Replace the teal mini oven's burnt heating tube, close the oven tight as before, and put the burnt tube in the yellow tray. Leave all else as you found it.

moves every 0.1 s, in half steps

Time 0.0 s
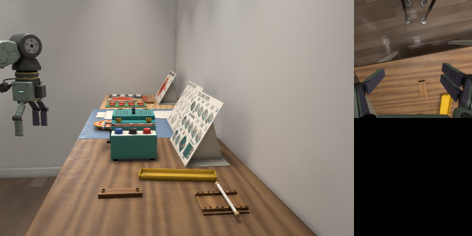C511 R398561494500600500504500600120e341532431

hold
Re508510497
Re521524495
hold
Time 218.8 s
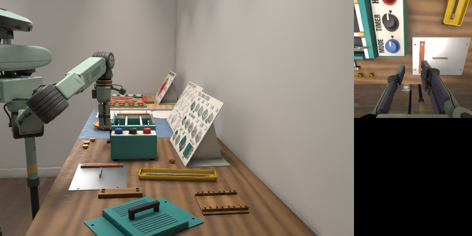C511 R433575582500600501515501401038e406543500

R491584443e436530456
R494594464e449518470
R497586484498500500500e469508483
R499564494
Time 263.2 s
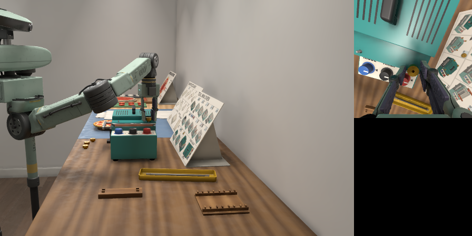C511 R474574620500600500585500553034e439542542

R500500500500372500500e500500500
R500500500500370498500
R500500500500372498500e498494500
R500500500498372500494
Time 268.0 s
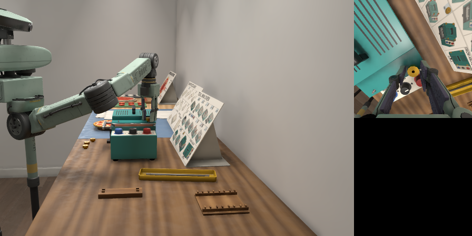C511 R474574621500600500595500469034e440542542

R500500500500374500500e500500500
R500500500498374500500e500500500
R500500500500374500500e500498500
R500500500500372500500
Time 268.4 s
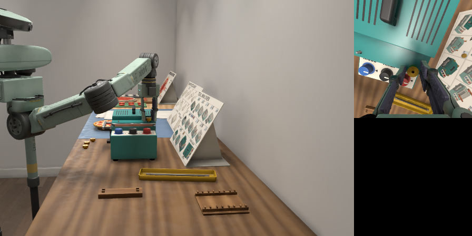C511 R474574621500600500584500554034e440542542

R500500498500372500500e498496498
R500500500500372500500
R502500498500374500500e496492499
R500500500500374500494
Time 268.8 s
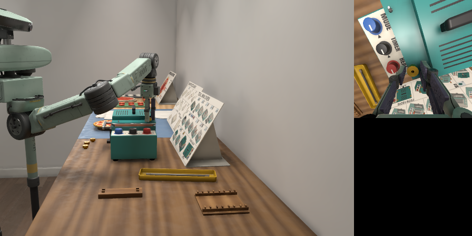C511 R474574620500600500510500599034e440543542

R500500500498374498500e498496500
R500500502500388500487e498494500
R500500500500474500500
R500500502500566500500
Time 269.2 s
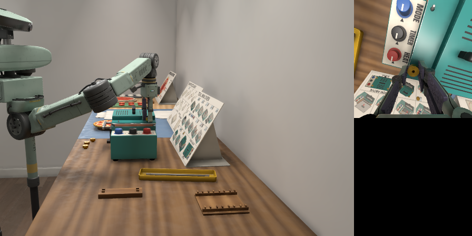C511 R474574620500600500466500594025e439541542

R500500502500614500500
R500500502500626500495e479460497
R500500502502628500500
R500500502500628498500e489482498
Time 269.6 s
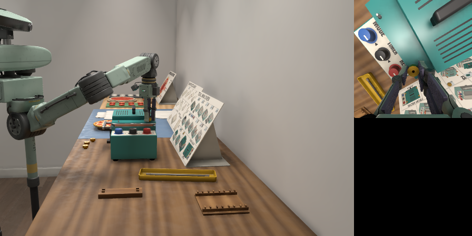C511 R474574620500600500551500586024e435534541

R500500502500630498500e500500500
R500500502500626500500e502504500
R500500502502628500500e500500498
R500500502502628500500e498498498
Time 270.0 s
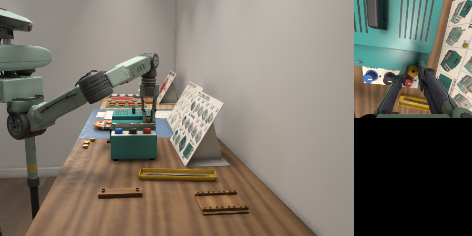C511 R474574620500600500599500514024e435534541

R500500502502630500500e498498498
R500500502500626500500e500500502
R500500502500628500500e504506499
R500500500500628500500e500500500
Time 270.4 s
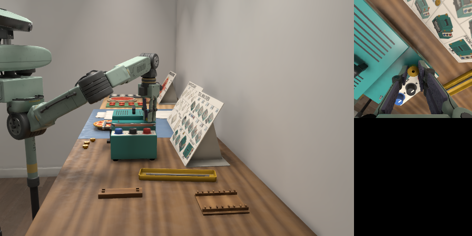C511 R474575621500600500573500432024e435534541

R500500500500628500500e500502500
R500500500500628500500e498498500
R500500500500626500500e504506499
R500500500500628500500e498496500
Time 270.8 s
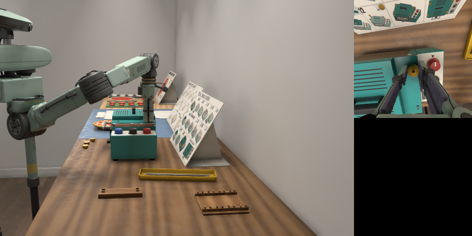C511 R474575621500600500492500400024e435534541

R500500500500626500500e502502500
R500500500500626500500e496494501
R500500500500628500500e502502500
R500500500500626500500e496492501
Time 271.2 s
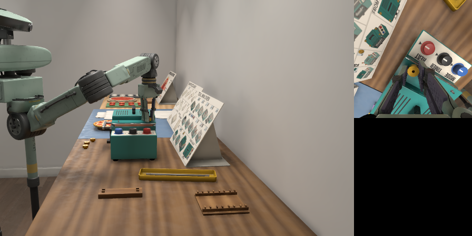C511 R474575620500600500417500444024e435533541

R500500500500628500500e490482500
R500500500500620500500e494492499
R498500500500580500500
hold
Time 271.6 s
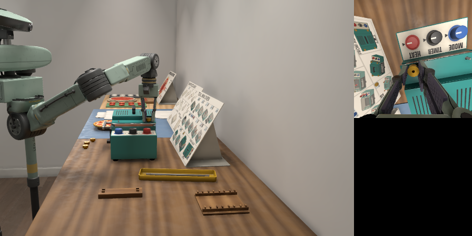C511 R474575620500600500400500508024e434532541

hold
hold
R500500500500500500500
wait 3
R500500500500450500510
R500498502500400500500
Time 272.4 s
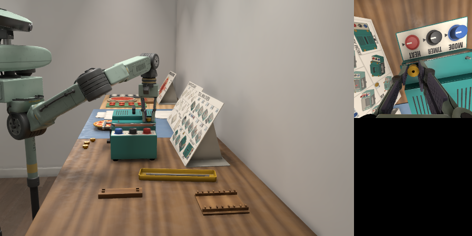C511 R474575620500600500400500499024e435532541

R500498502500372500500
R500500500500374500500
R500502500500374500500e521542503
R500502500500372500500
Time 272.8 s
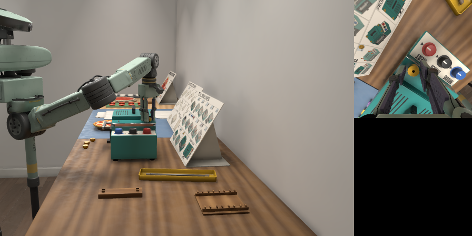C511 R474574621500600500438500421034e439540542

R500500500500372500500e509516503
R498500500500372498500
R498498500500372498500e500500500
R500502500500374500500e498496500
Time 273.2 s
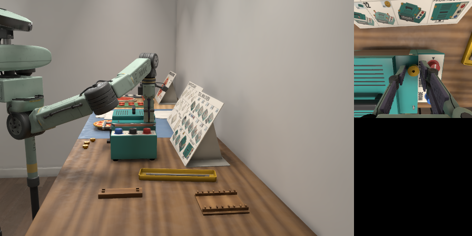C511 R474574621501600500524500403034e440543542

R500500500498374500500
R500500500500372500500e498496500
R498500500500372500500
R500500498500374500500e498494498
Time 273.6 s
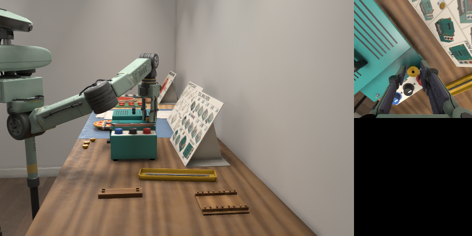C511 R474575620500600500590500457034e440543542

R500500500500372500500
R500500500498372500500e498494500
R500500500500374500500e498496500
R500500498500374500500e500500500
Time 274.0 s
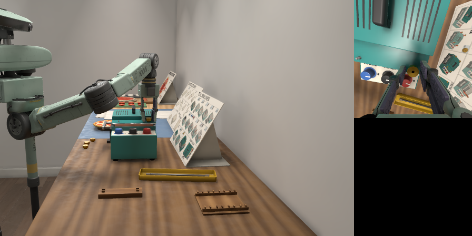C511 R474575621500600500590500544034e440542542

R500500498500372500500e500500498
R500500500500372500500
R500500500500374500500e498494500
R500500500500374500494
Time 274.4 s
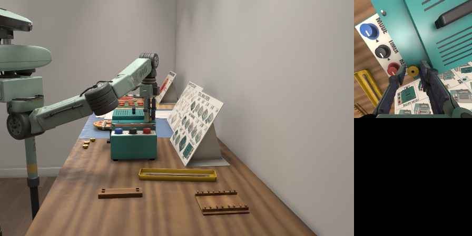C511 R474575621500600500520500598034e440543542

R502500500500376498500e496490501
R502500502500388500487e498494500
R500500500498472500500
R498500500500564500500
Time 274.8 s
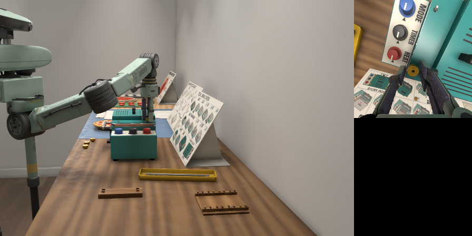C511 R474574620500600500458500591034e439542542

R500500500500616498500
R500500498502626500500
R500500500502628500500
R500500502502628500500e490480500
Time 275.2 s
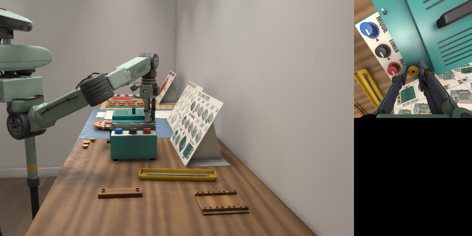C511 R474575620500600500540500592024e436535541

R500500502500628500495
R500500502500626500500e500500502
R500500502500626500500e500502500
R500498502502626500500e504508499
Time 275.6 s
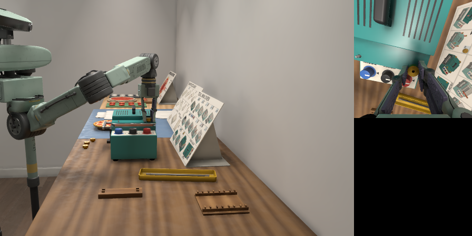C511 R474575620500600500597500526024e435534541

R500500502502628500500e498498500
R500500502500628500500e500502500
R500500502500630500500e500502498
R500500502500626500500e502502500
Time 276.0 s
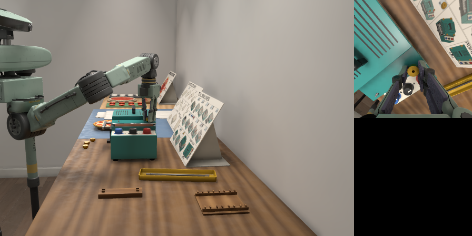C511 R474575620500600500580500440024e435534541

R500500502500626500500e500500500
R500500502500628498500e500500500
R500500502500630498500e498498498
R500500500500628500500e498498500
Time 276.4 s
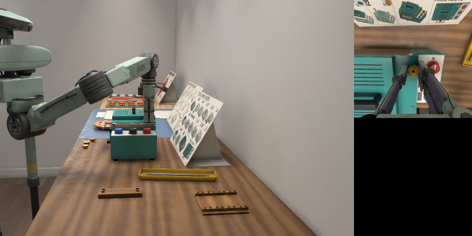C511 R474575621500600500504500400024e435534541

R502500500500628500500e502506500
R500500500500626500500e500500500
R500500500502626500500e502502500
R500500500502628500500e498494498
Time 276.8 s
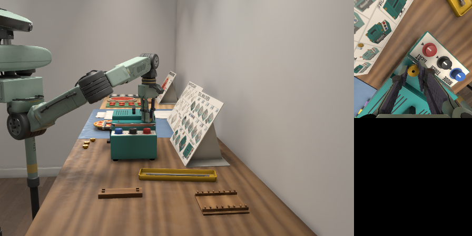C511 R474575621500600500425500434024e435534541

R500500500500628500500
R500500500500618500500
R500500500500578500500
R500500500500534500500
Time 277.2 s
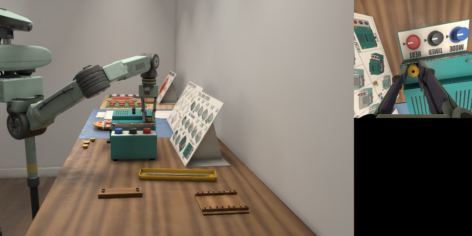C511 R474575620500600500400500506024e433529542

hold
hold
R500498500500450500510e512522498
R498498500500400500500
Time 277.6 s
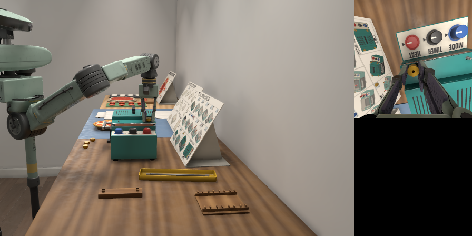C511 R474575620500600500400500498025e433530541

R500498500500374500500
R500500500500374500500
R500500500500372500500
R500500500500372500500e519538503
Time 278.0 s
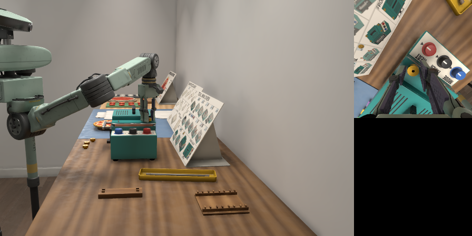C511 R474575620500600500439500421034e437538541

R500500500500374498500
R500502500500372500500e511522504
R498500500498372500500e505508503
R498500500498374500500e502504502
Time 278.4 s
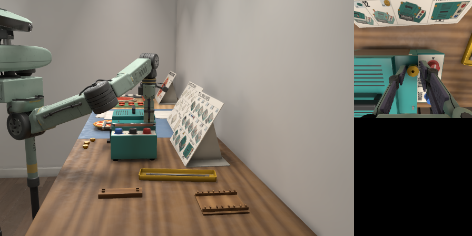C511 R474575620500600500524500403034e440542542

R498500502500374500500e500498500
R500500500500370500500
R500500500500372500500e498496498
R500500500500372500500
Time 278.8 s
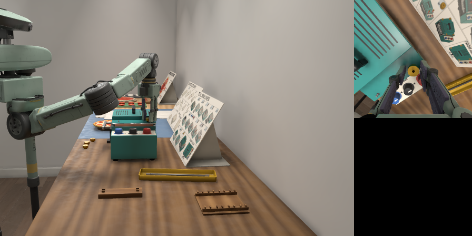C511 R474575621500600500591500458034e440543542

R500500498500374500500e496492499
R500500500500372500500
R500500498500376500500e498498498
R500500500500374500500e498494500
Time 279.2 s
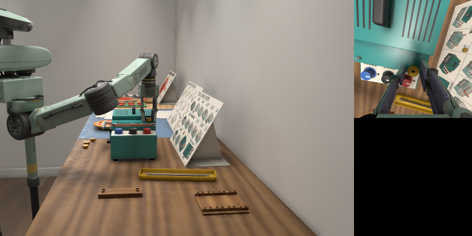C511 R474575621500600500590500544034e440543542

R502500498500372500500
R500500500500372500500e500498500
R500502500500372500500
R500500500498372498494e496490501
